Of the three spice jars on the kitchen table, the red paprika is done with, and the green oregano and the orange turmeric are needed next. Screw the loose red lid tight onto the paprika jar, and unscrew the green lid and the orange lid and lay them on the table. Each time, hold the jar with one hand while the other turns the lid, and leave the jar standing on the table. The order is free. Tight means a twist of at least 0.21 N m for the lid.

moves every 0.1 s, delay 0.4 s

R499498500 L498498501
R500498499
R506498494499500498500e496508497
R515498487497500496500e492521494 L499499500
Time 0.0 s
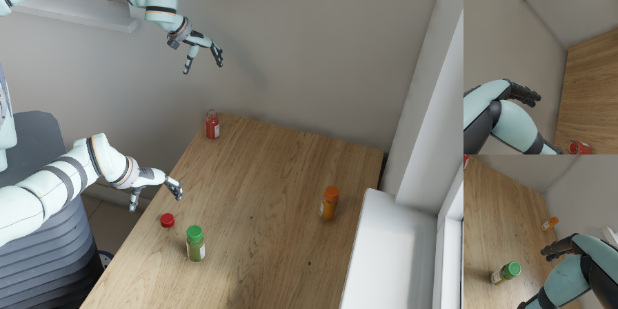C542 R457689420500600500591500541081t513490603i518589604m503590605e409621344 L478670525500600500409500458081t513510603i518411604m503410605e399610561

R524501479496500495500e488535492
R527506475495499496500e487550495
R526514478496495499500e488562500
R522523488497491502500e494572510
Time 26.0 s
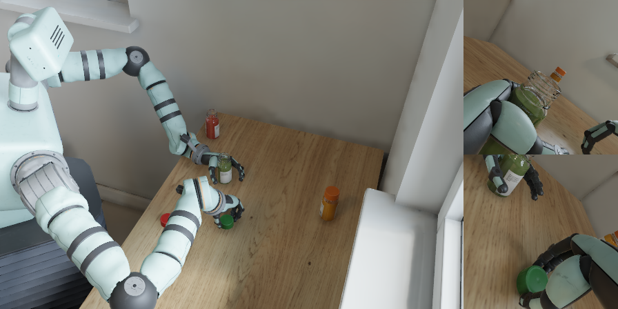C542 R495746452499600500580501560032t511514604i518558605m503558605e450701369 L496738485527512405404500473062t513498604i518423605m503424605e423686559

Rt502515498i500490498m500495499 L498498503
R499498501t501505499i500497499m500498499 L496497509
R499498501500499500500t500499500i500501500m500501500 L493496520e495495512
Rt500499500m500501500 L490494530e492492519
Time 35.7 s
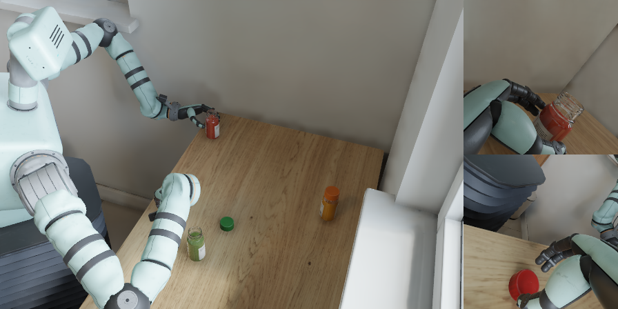C542 R454745455500600500450500587041t513512604i518567606m503565605e445712368 L483737545567512427426500433046t513490604i518431605m503431606e398682592

Rt500504499i500497499m500498499 Lt500496500i500505500m500506500
Rt501514497i500493498m500496498 Lt500496500i500505500m500506500
R499499500500499500500t502524494i499488496m500492498 Lt500496500i500505500m500506500
Rt502522495 Lt500496500i500505500m500506500
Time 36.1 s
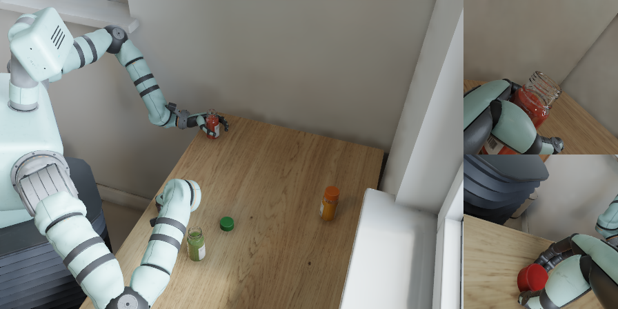C542 R454747455500600500450500587035t513514605i518562606m503561606e444713368 L488738539567512427426500433036t513485604i518437605m503437606e402684588

Ri499487497 Lt500496500i499500500m500506500
Lt500496500i500498500m500506500
Lt500502500i500498500m500506500
Lm500506500
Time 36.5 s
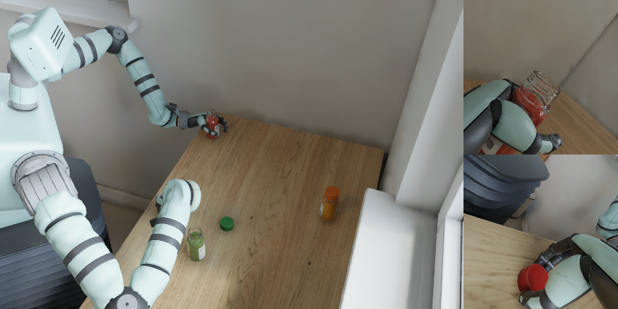C542 R454747455500600500449500586032t513516604i518561605m503561605e445713369 L489738539567512427426500432025t513481604i518442605m503444606e402684588

Lm500506499
Lm500506499
Lt500491499i500506499m500502499
Lt501481495i500511497m500503497
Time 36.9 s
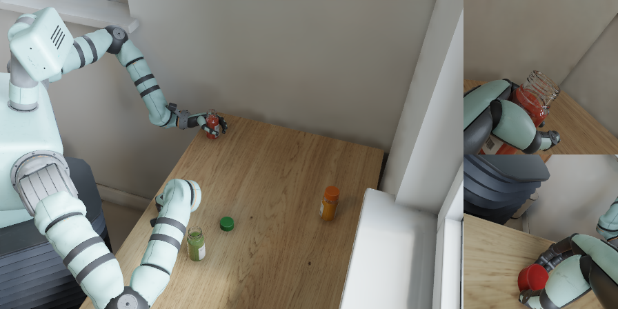C542 R454747455500600500449500586032t513516604i517561605m503561605e445713369 L489738539567512427426500432020t513479604i518442605m503451606e402684588

Lt502475492i499515495m501505496
Lt502481493i499512496
Lt501488496i499510497m500505499
Lt500492498i500508498m500504499
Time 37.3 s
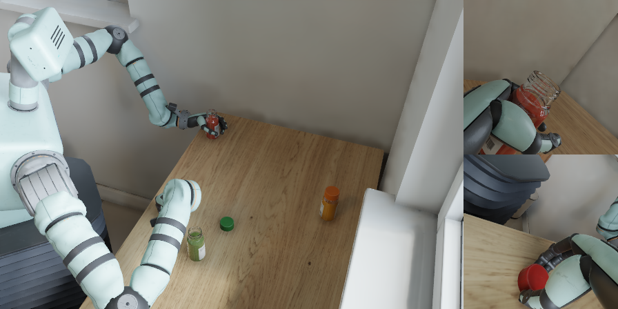C542 R454747455500600500449500586032t513516604i517561605m503561605e445713369 L489738539567512427426500432015t513478604i518444605m503457605e402684588

hold
Lt501490497i500505499
hold
R499497500
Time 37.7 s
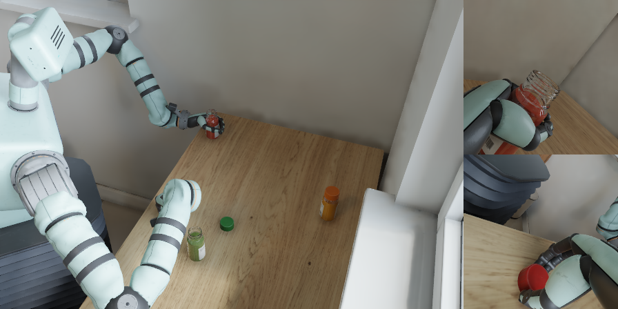C542 R454747455500600500449500586032t513516604i517561605m503561605e445713369 L489738539567512427426499432000t514465600i517453602m504461602e402684588

R499493501t500521495m501492498 L499496500
R500488503 L499493498
R503480510500499500500 L500491491500503499500i500507498m500503498
R507473519500498500500 L501491482500507499500
R513469529500496500500 L504493471500510500500
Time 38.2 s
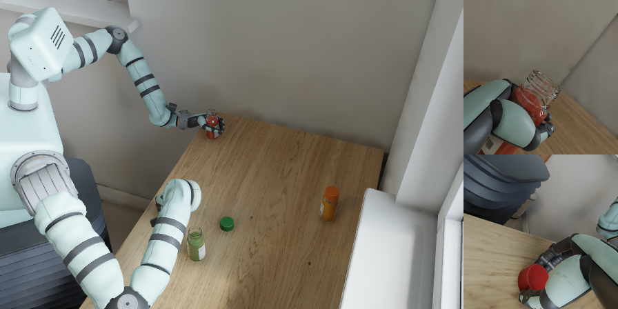C542 R454746455500600500449500586032t513516604i517561605m503561605e445712369 L489738539567512427426499432000t514467601i517452603m504461602e402684588

R517468538500495500500e536495545 L505496464500512500500e515501485
R519470544500494500500t503524493i500485496m500490497e535497552 L504500465500512500500
R519472548501494499500 L503503471500510500500
R520477550501494499500 L501506483501506500500
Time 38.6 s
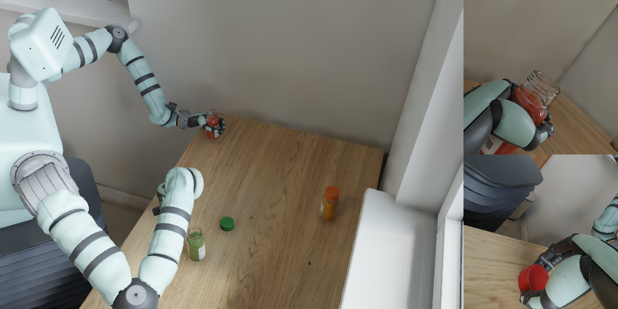C542 R457737461500600499447501585032t512516604i517561605m504561605e455708377 L489735533562512422422500438000t514467601i517453603m504462602e404683587

R521481551501494499500 L499506493501503500500
R521483553501494499500 L498504498
R522484553501494499500 L499502500
R522486553501495499500
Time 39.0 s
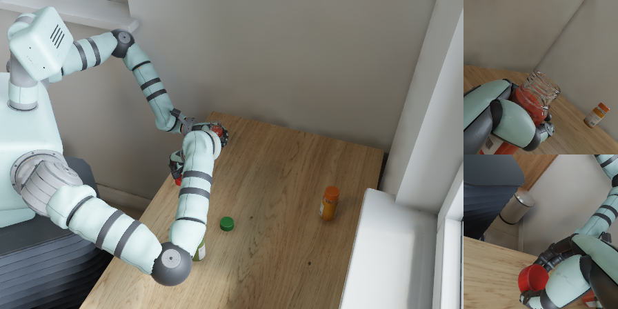C542 R466725481500600499439501580032t512516604i518560605m503561605e470704401 L491736519549512413413500451000t514467601i517453603m504462602e409685581

R522487552501495499500 Lt499490496i500506498
R521487548501495499500
R518489541501495499500
R513492529501497499500
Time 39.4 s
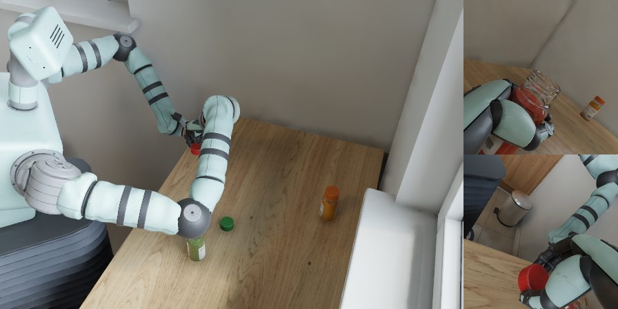C542 R476718504500600499432501573031t512516604i518560605m503561605e475698427 L491738518547512413412500452000t514467601i518453603m504462601e410686581

R508495518
R503497508501499499500
R501499501
Lt498491497m500503498
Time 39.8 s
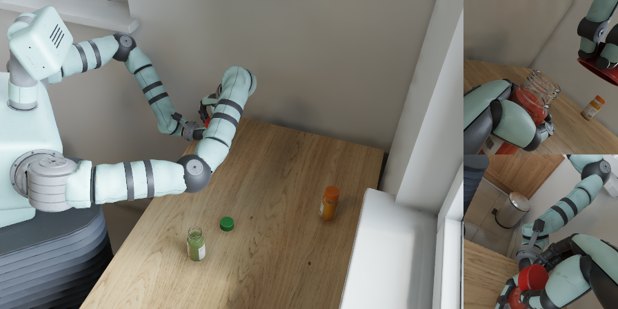C542 R484714523499600498426501568031t512516604i518560605m503561605e472689450 L491738518547513413412500452000t514466601i518453603m504462601e410686581

R499499499501501499500
R499499499
hold
hold
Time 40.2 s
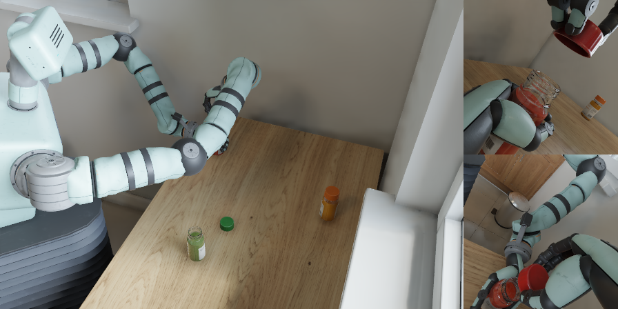C542 R486713527500600499425501567031t512516604i518560605m503561605e471688453 L491738518547513413412500452000t514466601i518453602m504462601e410686581

hold
hold
R500498499
hold
hold
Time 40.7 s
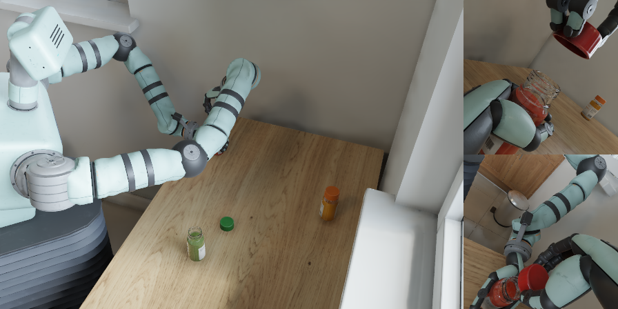C542 R486713527501600500426501567031t512516604i518560605m503561605e471688452 L491738518547513413412500452000t514466601i518453602m503463601e410686581

R499499499
hold
R500502499
R500507498
R499512498
R499516498
R499516498
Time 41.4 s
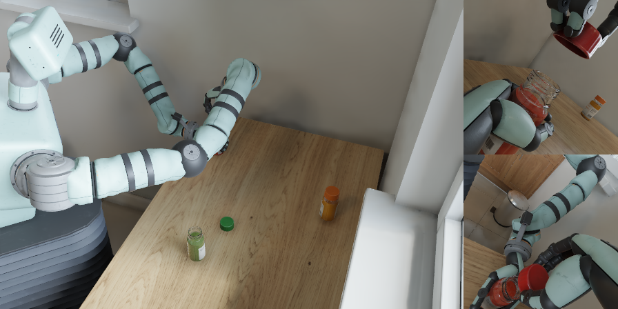C542 R486713527501600500426501567031t512516604i518560605m503561605e471688452 L491738518547513413412500452000t514466601i518453602m503463601e410686581

R499512499 Lt498492498i499506498
R499508499
R499504499
R500502499t503524494
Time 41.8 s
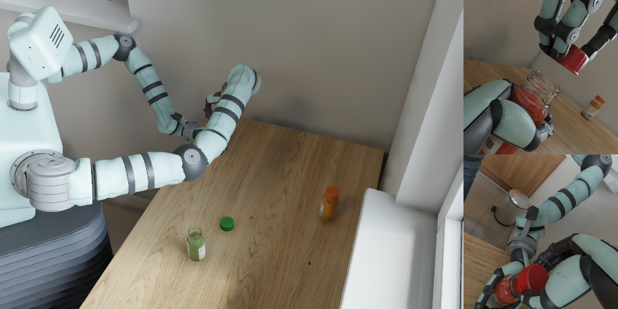C542 R486719526501600500426501567031t512516604i518560605m503561605e471693451 L491738518547513413412500452000t514466601i518453602m503463601e410686581

R500502499 Lt499490496
hold
hold
R501501499
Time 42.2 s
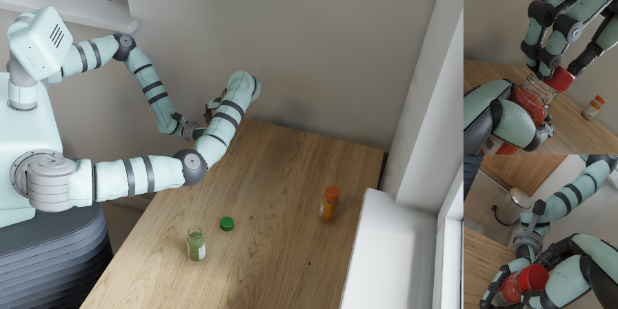C542 R486722526501600500426500567031t512516604i518560605m503561605e471694451 L491738518547513413412500452000t513468602i517453602m503463601e410686581

R501500500 Lt498492498m501503498
R500500501
R499500501
R498500500
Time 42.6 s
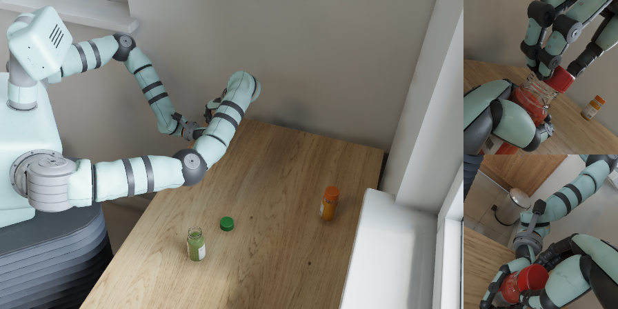C542 R486722526500600500426500567031t513516604i518560605m503560605e471694451 L491738518547513413412500453000t513466601i517453602m503463601e410686581

R497501499
R498500497
R499498496
R500498496
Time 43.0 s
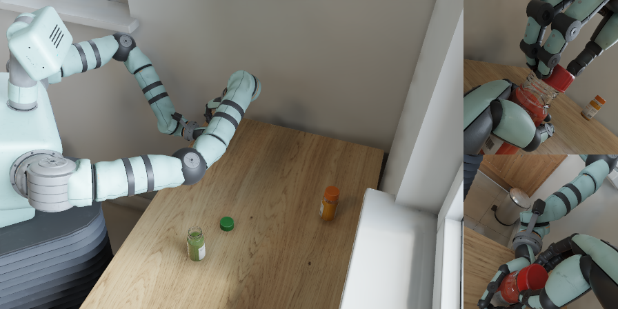C542 R486722527500600500426500567032t514516605i518560605m503560605e471694452 L491738518547513413412500453000t513467601i517453602m504463600e410686581

R501499497
R502499498
R502499499
R502499501
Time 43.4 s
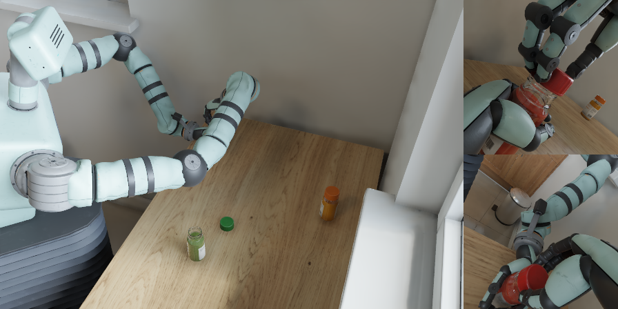C542 R486723526501600500426501567031t513516605i518560605m503560605e471695450 L491738518547513413412500452000t513468601i517453602m504463600e410686581

R501499502
R499500501
R498500499
R498500498500500500500
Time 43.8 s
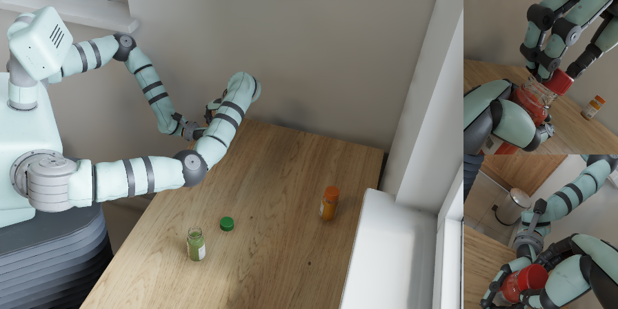C542 R487723526500600500426500567031t513517605i518560605m503561605e471694451 L491738518547513413412500453000t513468601i517453602m504463600e410686580

R499501498
hold
hold
hold
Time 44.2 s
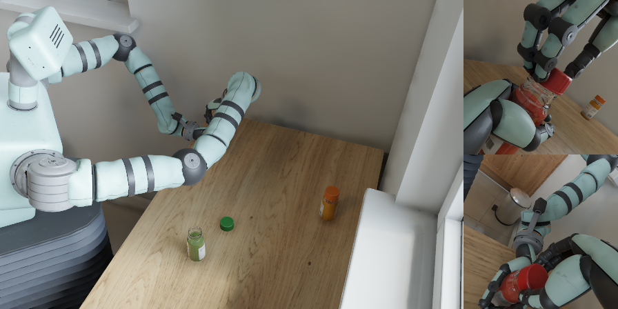C542 R486723526501600500426501567031t514516605i518560605m503561605e471695451 L491738518547513413412500453000t513468601i517453602m504463600e410686581

R499501499
R499502499
R500502499500504500500
R500502499500511500500t500524493i499486497m501490496 Lt498490497
R499501499500526500500
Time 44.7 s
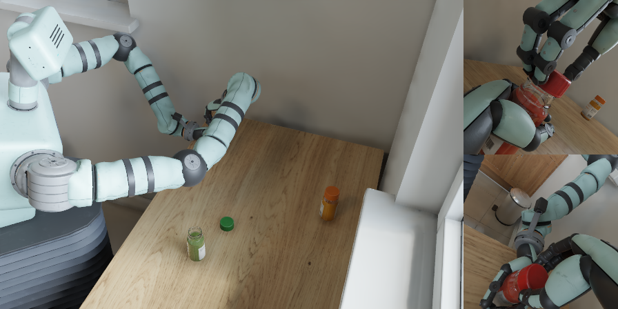C542 R486724526500600500426500567031t514516605i518560605m503561605e471695451 L491738518547513413412500453000t513468601i517453602m504463600e410686581

R499500499500541500500
R500500499500550500500e505513468
R500500499500554500500
R499500500500555500500
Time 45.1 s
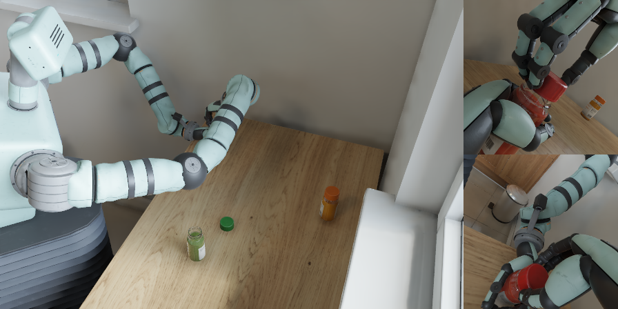C542 R486725526500600499435501576031t513517605i518561605m504561605e472698446 L491738518547513413412500453000t513467601i517453602m504463600e410686581

R499501500501555500500
R500501500501554500500e501492506
R500500500500555500500
R500501501500555500500
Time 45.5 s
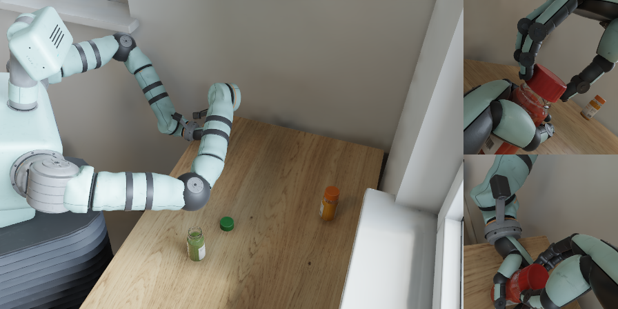C542 R486725526500600498505502600031t512517604i518561605m504561605e474699434 L491738518547513413412500453000t513468602i517453602m504463600e410686581

R500501501500555499500t503523493i499485496
R500500500499556499500
R500500500499553499500
R500500500499543499500
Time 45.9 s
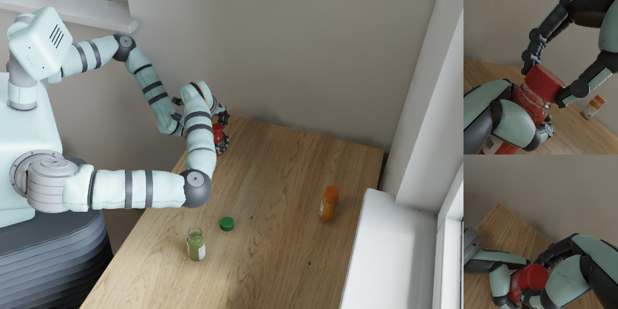C542 R486725527498600500577502564031t512517604i518561605m504561605e474694440 L491738518547513413412500453000t513468602i517453602m504463600e410686581

R500499500500532499500
R500499499500518499500
hold
hold
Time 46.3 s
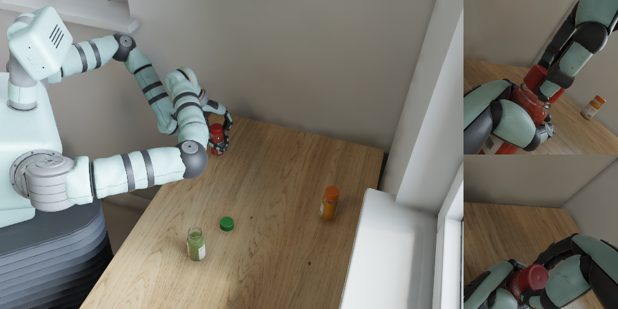C542 R487725527499600500600501491031t512516604i518560605m504561604e470684456 L491738518547513413412500453000t513468602i517453602m504463600e410686581

Rt503519496i499490498m500492498 Lt499485494i500508497m500504498
R499499500500499500500t501506499i500497499m500497499 Lt502474486i499516493m501507496
Rt500499500i500501500m500501500 Lt502472485i499516492m500508495
R499499499500498500500t500499500i500501500m500501500 Lt502474486m500509494
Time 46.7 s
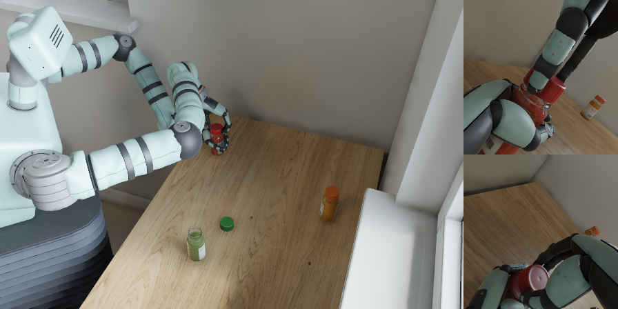C542 R487725527500600500595500469031t512516604i518560605m504561604e469680459 L491738518547513413412500453000t513468602i517453602m504463600e410686581

R500499499500491500500t500499500i500502500m500502500 Lt501477488i498512495m500507496
R500499499500481500500t500498500i500502500m500503500
R500500499500467500500t500495500i500506500m500506500
R500500498500456501500t500493500i500507500m500507500 Li500515493m500506496
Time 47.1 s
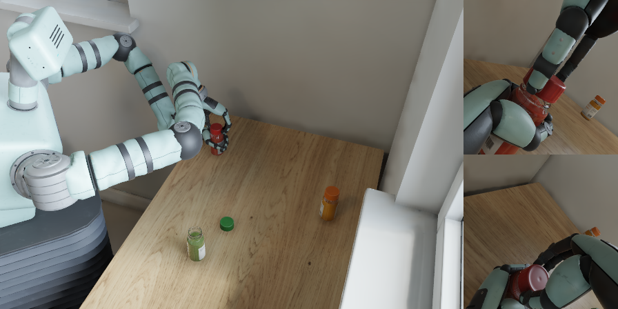C542 R487725527500600500595500470035t512514604i518561605m504562605e469681459 L491738518547513413412500452000t514464600i519456601m504465599e410686581

R500499498500450500500t500495500
R499499499501448500500t500498500
R499499500501447500500m500501501
R499498500501447500500i500501500 Li499513494
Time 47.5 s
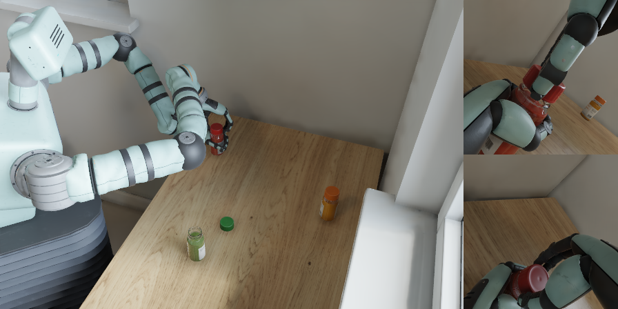C542 R487726527499600500600501508042t512511604i518565605m504566605e473689449 L491738518547513413412500452000t514464600i516455601m504465599e410686581

R499498499501447500500t500501500
R499499499501447501500
R499499500500448501500 Li498511495
R499499500500448501500e495506520
